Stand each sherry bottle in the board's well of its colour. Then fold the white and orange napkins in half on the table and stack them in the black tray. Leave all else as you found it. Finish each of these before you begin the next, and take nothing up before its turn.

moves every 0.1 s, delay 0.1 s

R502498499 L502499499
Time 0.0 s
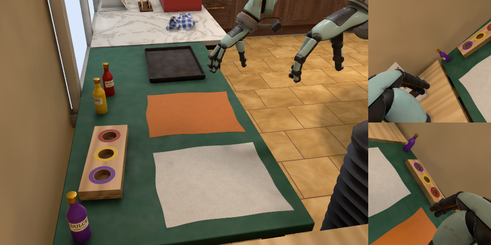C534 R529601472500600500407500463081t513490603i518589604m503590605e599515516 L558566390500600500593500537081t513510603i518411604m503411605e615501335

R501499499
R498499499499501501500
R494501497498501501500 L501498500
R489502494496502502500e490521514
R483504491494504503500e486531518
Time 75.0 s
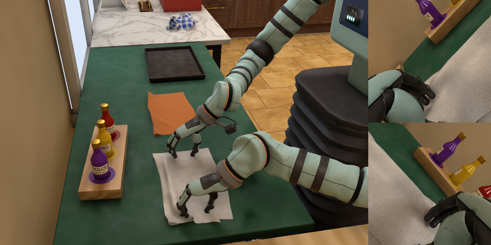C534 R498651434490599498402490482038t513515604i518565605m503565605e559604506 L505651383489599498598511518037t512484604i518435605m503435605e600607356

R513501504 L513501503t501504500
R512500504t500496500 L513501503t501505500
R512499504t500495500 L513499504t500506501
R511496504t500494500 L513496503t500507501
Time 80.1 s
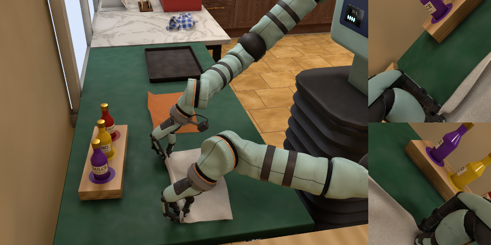C534 R483651434501600500402501481000t513529606i520540605m501541606e549596498 L493652380501600501598499519000t513476604i519465603m504461604e586602360

Lt501483496m500506498
hold
Lt501483495
Lt501482495m500506497
R502499501 L503498501
R504492501 L505491502
R506485501 L506484502499499500500t501482494
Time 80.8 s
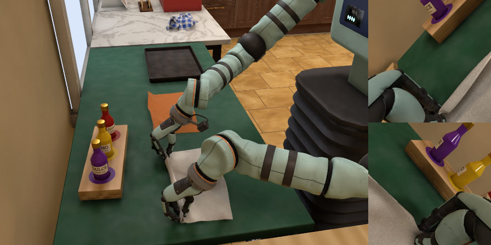C534 R483651434501600500402501481000t513529606i521540605m501541606e549597498 L493651380501600500598499519000t513475604i519465603m503462605e586602360

R506481501500500501500 L506480503499499501500
R506483501 L505482503t501481494
R504490501e498498502 L503490502
Re497497500
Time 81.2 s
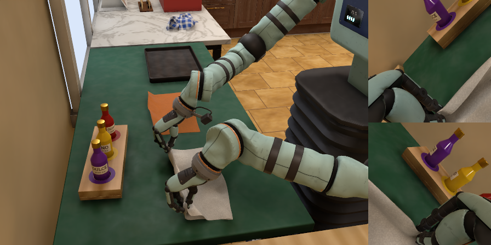C534 R485645434500600500402500481000t512532605i521539605m502539606e550598500 L495644381500600500598500520000t513475605i519465603m503463605e588603359

hold
L501499500
R501498500
R503494501 L504494501
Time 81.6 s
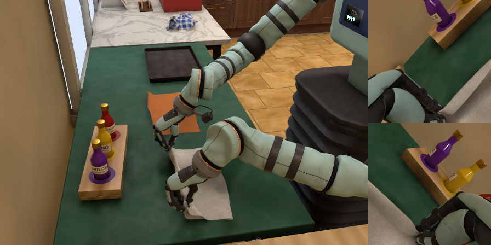C534 R485644434501600500402501481000t512532605i521539605m502539606e550597501 L495644381500600500598500520000t513475605i519465603m503463605e588603359

R510483502 L510483502
R517472503 L516473503e507501493
R521465504 L520465505500501500500
R522461504 L523461505
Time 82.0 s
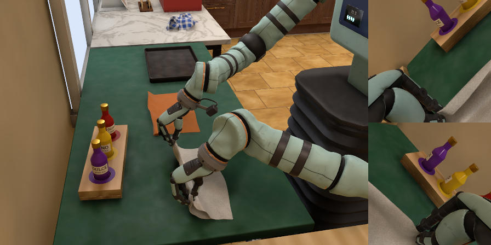C534 R489638434500600500402500481000t512532605i521539605m502539606e551598503 L499638382500600500598500520000t513475605i519465603m503463605e590604357

R523460504e505504501 L523460504
R524461504e505504498 L523461504
R522462504e505504494 L522463505
R521464507e500500498 L521465507
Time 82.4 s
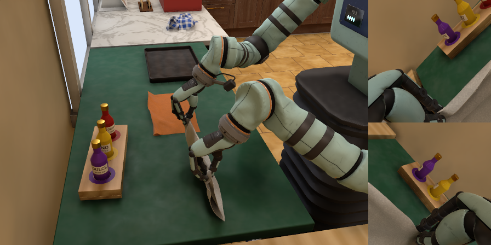C534 R498621436500600499402500481000t512532605i521539605m502539606e554601504 L509621383500600500598500519000t513475605i519465603m503463605e593605357

R520469514501500500500e499500505 L520468514
R518474524500500501500e505504510 L518473525499500500500
R514483536500500501500e511507521 L515483537499499501500
R510491546500499501500e514506532 L512490547e491505532
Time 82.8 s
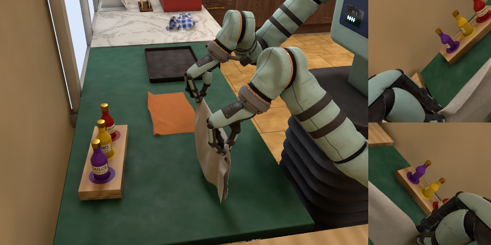C534 R507608442499600499402499481000t512532605i521539605m502539606e556602506 L517608389499600500598501519000t513475605i519465603m503463605e592607363

R508496550e515504540 L510495551499499501500e487499522
R507499550501499501500i495489495 L509498551499499501500e483494513
R507499549501499501500 L508499549500499501500e482493515
R506499549500499501500 L508499548500499501500e487497526
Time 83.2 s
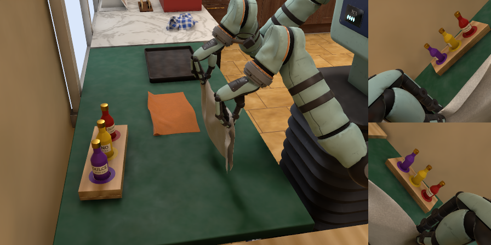C534 R510606463497600499402497479000t512532605i521539605m502539606e563604523 L521606411497600498598503521000t513475605i519465603m503463605e587607373

R506499549500499501500 L509499548500499502500e493500535
R507499549500499502500 L509498550e496499538
R507499549 L509498550500500502500e492494533
R507499548500499501500 L509498549500499502500e485489525
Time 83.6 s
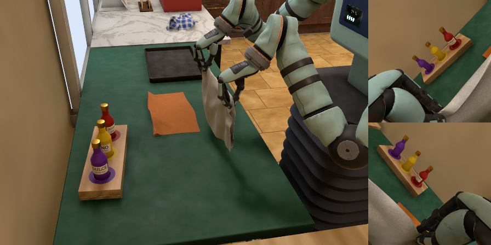C534 R512606485495600498403494478000t512532605i520539605m502539606e574601543 L524606432495600498597505522000t513475605i519465603m503463605e583606388

R507499548500499502500 L509499547e481485523
R506498545e537489525 L508499545501500501500e482483523
R505498538501500501500e530491517 L507499538501500502500e484483519
R504499528501500501500 L506499528e486485514
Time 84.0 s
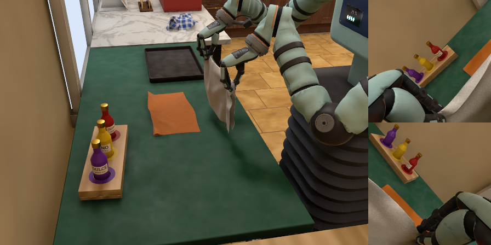C534 R514606504493600497403492476000t512532605i520539605m502539606e590596557 L527606451493600497597507523000t513475605i519465603m503463605e576600399

R503499514 L504498513501500500500e492491507
L502498503e497496502
R501498499 Le498499500
hold
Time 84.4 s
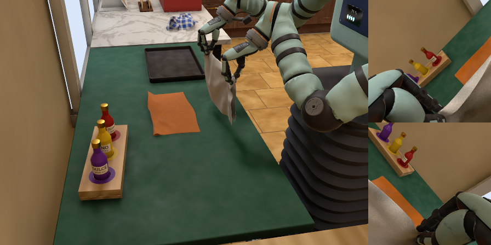C534 R515606514492600498403491476000t512532605i520539605m502539606e596594560 L529606462492600497597509524000t513475605i519465603m503463605e573596403

hold
hold
hold
R502498498 L502498498
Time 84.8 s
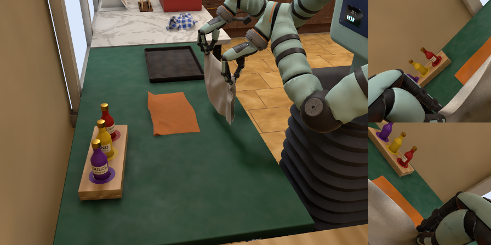C534 R515606514492600498403492476000t512532605i520539605m502539606e596594560 L529606462492600498597508524000t513475605i519465603m503463605e572597403

hold
L501499498
hold
hold
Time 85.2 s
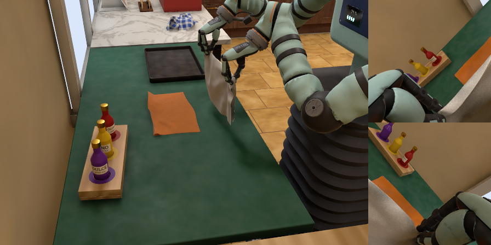C534 R516606514492600498403492476000t512532605i520539605m502539606e596594560 L529606462492600498597508524000t513475605i519465603m503463605e572597403

hold
hold
hold
hold
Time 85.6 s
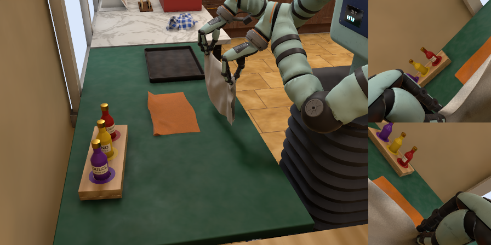C534 R516606514492600498403492476000t512532605i520539605m502539606e596594560 L529606462492600498597508524000t513475605i519465603m503463605e572597403

B500497500
B500490499
B501481498
B501472497
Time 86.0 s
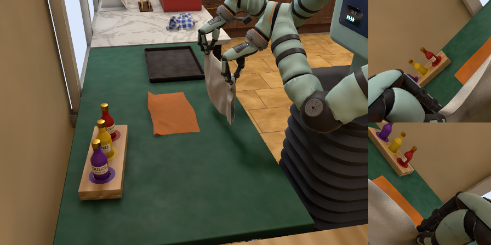C534 R515606515492600499403492476000t512532605i520539605m502539606e595594562 L529606462492600498597508524000t513475605i519465603m503463605e572597405

B501464497
B502456496
B502450495
B502445495
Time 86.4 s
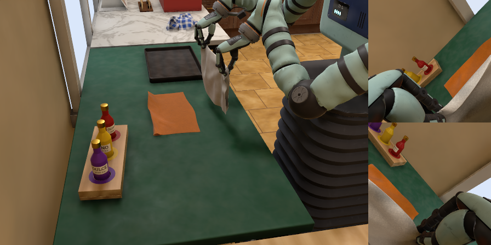C534 R513606531492600498403492477000t512532605i520539605m502539606e593594577 L525606479492600498597508523000t513475605i519465603m503463605e568597420

B502440494
B502437494
B502434494
B502433493
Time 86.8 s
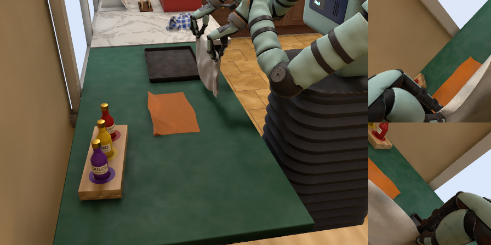C534 R509606558492600498403492479000t512532605i520539605m502539606e590594603 L521606506492600498597508521000t513475605i519465603m503463605e563597446

B502434493
B502435494
B502437494
B502441494
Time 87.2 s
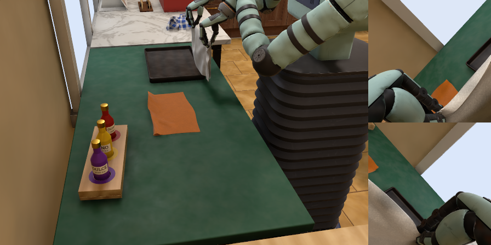C534 R505606590492600498402492481000t512532605i520539605m502539606e588594632 L516606537492600498598508519000t513475605i519465603m503463605e557597476

B502446495
B501451496
B501458496
B501466497
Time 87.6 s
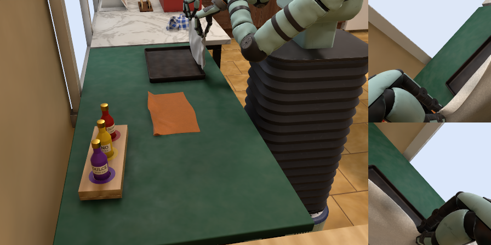C534 R503606615492600498402492483000t512532605i520539605m502539606e586594656 L512606562492600498598508517000t513475605i519465603m503463605e553597500

B501474497
B501482498
B500491499
hold
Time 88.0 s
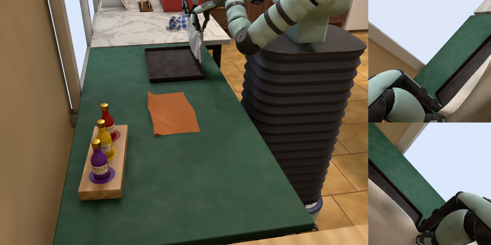C534 R502606628492600499402492483000t512532605i520539605m502539606e585594668 L511606575492600498598508517000t513475605i519465603m503463605e551597512

hold
hold
hold
hold
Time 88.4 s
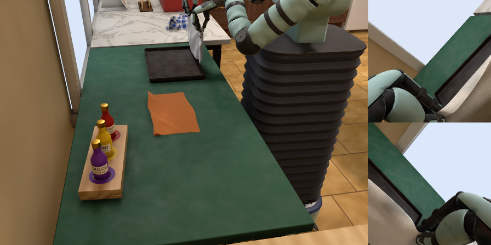C534 R502606628492600499402492483000t512532605i520539605m502539606e585594669 L511606575492600499598508517000t513475605i519465603m503463605e551597513

hold
hold
hold
hold
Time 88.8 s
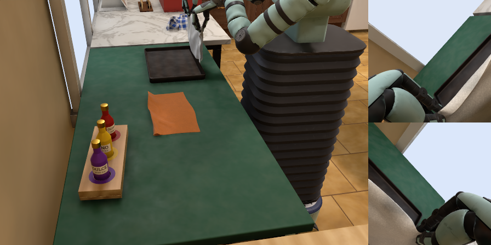C534 R502606629492600499402492484000t512532605i520539605m502539606e585594669 L511606576492600498598508517000t513475605i519465603m503463605e550597514

hold
hold
hold
hold
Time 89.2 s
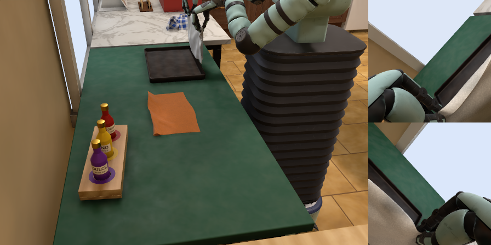C534 R502606628492600499402492483000t512532605i520539605m502539606e585594669 L511606575492600498598508517000t513475605i519465603m503463605e550597513

hold
hold
R493507497500500498500 L493507497501500498500e484489489
R484517495501500495500 L484517495501500495500e469477478
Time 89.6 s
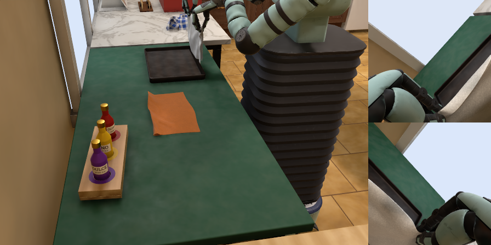C534 R502606628492600499402492483000t512532605i520539605m502539606e585594669 L511606575492600498598508517000t513475605i519465603m503463605e550597513

R478522493501500494500 L477522492501500494500e468473477
R476524492501500494500 L475523491502500493500e478479482
R477524493501500494500 L476523492502500494500e487487488
R480523494501500495500 L478523493502500495500e492491492
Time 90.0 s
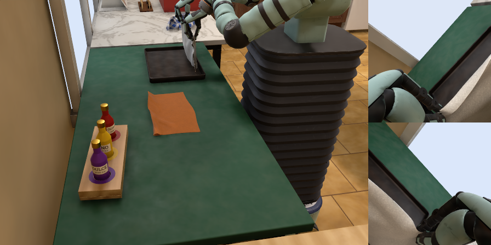C534 R493616626500600500401500483000t512532605i520539605m502539606e576596665 L502616573500600500599500517000t513475605i519465603m503463605e539587505

R481522495501500497500 L480523494501500496500e494493495
R481522495 L480522494501500498500
R481522496500500499500 L480523495501500498500
R481522496 L480523496
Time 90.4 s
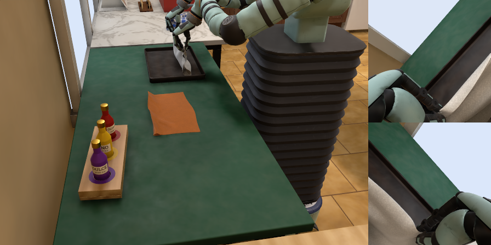C534 R485625624506600501402506483000t512532605i520539605m502539606e568599659 L494625571506600500598494517000t513475605i519465603m503464605e536584503

R481522496501500499500 L480522496
R481521496 L481521495501500500500
R483519496 L483520495
R484517496 L484518496501500500500
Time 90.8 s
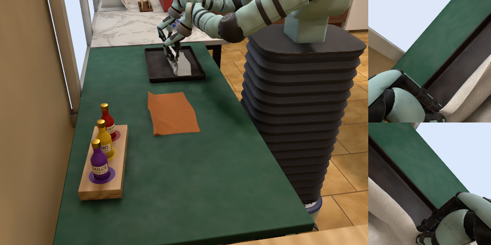C534 R476636623509600502402509483000t512532605i520539605m502539606e561601654 L485636570508600501598492517000t513475605i519465603m503464605e536583505

R485517496 L484517496e497491511
R485516497 L484517496e495487514
R485515497 L485516496e497489516
R487513497 L487513497e499492516
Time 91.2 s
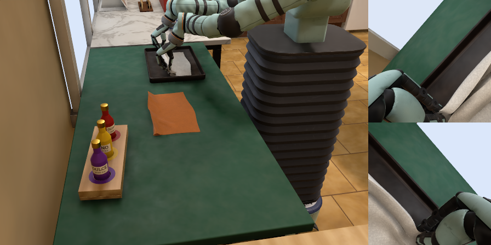C534 R467646621509600502402509483000t512532605i520539605m502539606e556601649 L477646568509600501598491517000t513475605i519465603m503464605e535580510

R493507498 L493506498e500495511
L498500498
hold
hold
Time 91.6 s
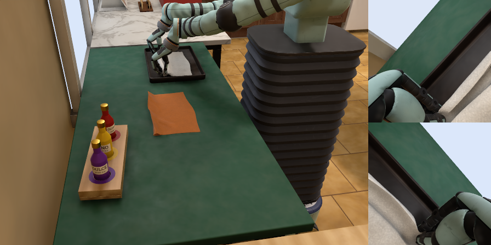C534 R464650620509600502402509483000t512532605i520539605m502539606e553601646 L472650568508600502598491517000t513475605i519465603m503464605e535577514

R501498500500500500500 Lt501482494
Rt502511496i498496498m501500499 Lt501489497i498499500m500497500
Rt501495499i499511501m501514500 Lt500501499i499485503m500483501
Rt501484499i498523501m500520500 Lt500510500i500474503m500477501
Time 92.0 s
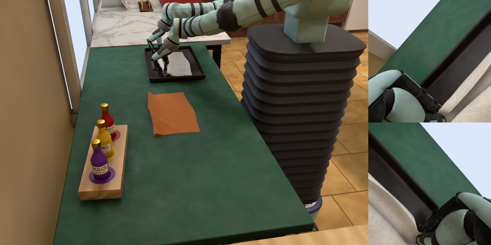C534 R464650621509600502402509483000t512532605i520539605m502539606e553601646 L473650568508600502598491517000t513475605i519465603m503463605e535577514

Rt502481500i499525501m501521500 Lt500513500i501472502m501475501
Rt501484500i499520499m501516500 Li499479500m501485500
Rt500493500i499511499 Lt500505500i499483497m501492499
Ri499506499 Li498488497
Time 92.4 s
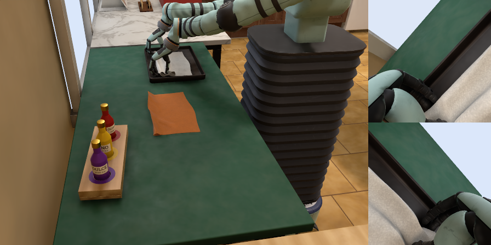C534 R464650621508600502402509483033t513516605i518562606m503561606e553601646 L473650568508600502598492517033t513485604i519441606m503438606e535577514

Ri500501500 Li499491497m500499500
Ri500499500 Li500498500
R501497499 L502497499i501504502m500499501
R501491499500500502500i500498501 L502491499500500502500i501506502m500498501e495495496
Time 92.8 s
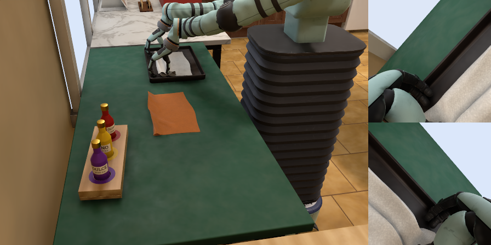C534 R464650621508600502402509483039t513514605i518566605m503564605e553601646 L473650568508600502598492517040t513486604i517429603m503436605e535577514

R501484499499500503500 L501484499500500503500m500499500e492490492
R502480499499500504500i500499500 L501480499499500503500e492489491
R502479499499500504500 L502479499499500504500
R502480500500500504500 L502480499499500504500
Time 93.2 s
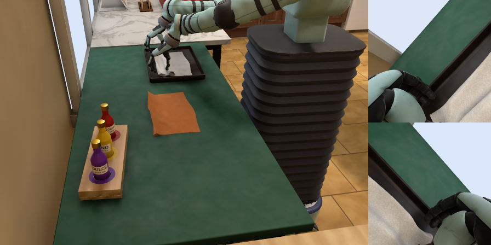C534 R464644620504600501402504483038t513514605i518565606m503565605e554601648 L473645568505600501598495517038t513486604i518435605m503435605e532574511

R501482499500500503500 L501482499499500503500
R501489499 L502489500
hold
hold
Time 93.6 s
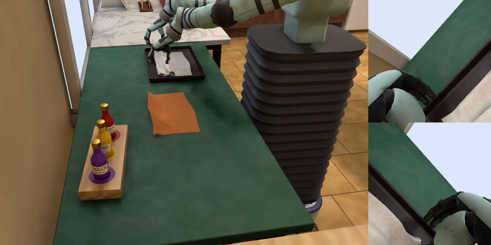C534 R464638620500600500401500483038t513514605i518564605m503565605e555600650 L473638568500600500599500517038t513486604i518435605m503435605e530572508

hold
R501497483t500502500i500498500m500498500 L501498485t500498500i500502500m500502500
R502497466t500505500 L501497470t500496500m500501500
R502496454500500501500t500502500 L502497458t500498500m500502500e496498458
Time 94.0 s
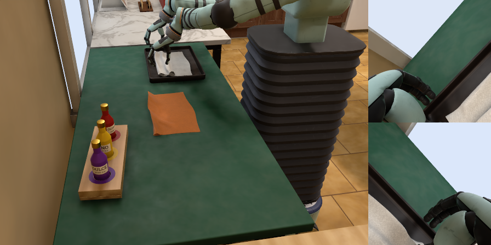C534 R464638616501600500401501483037t513514605i518564605m503564605e555601648 L473638564500600500599500517037t513485604i518436605m503436605e530572505

R501495446t500506499i500497499m500498499 L502497451t500496500i500502500e498496454
R501495444t500499500i500500501m500499500 L502496448t500501500i500501500e501495453
R501496445i500501500 L502496449e504495454
R502496445 L502497449i500499500e507494456
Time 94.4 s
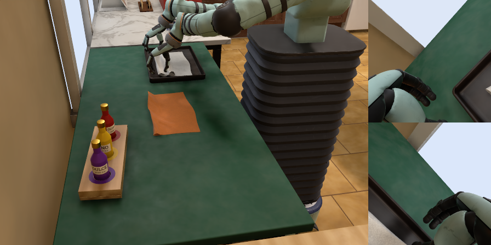C534 R464637596500600500401500483031t513519604i518561605m503562605e551604636 L473637545500600500599500517032t513483604i518438605m503437605e529571485

R502496445 L501497449e509493457
R502495444 L501496449e511491459
R502495444e482491471 L501497449e513490462
R501495445e475482480 L502496449e515489464
